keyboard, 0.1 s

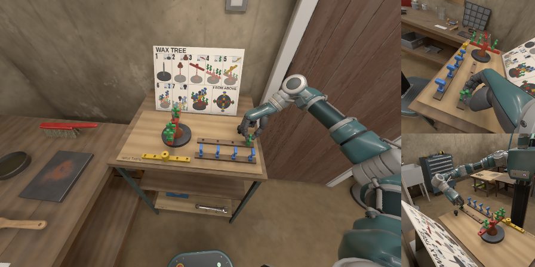R 195 448 379, -10 93 -36, -99 -6 13, 6, tips 16 38 123, 23 60 125, 6 59 125, -10 40 65, -21 39 58. Camera 1376, 0 75 66, 100 0 0

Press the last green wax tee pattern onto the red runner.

> r1 x6 thumb 1 7 -3 index 0 -4 -1 middle -1 -3 -1 ring 0 0 -1 little 0 0 -1
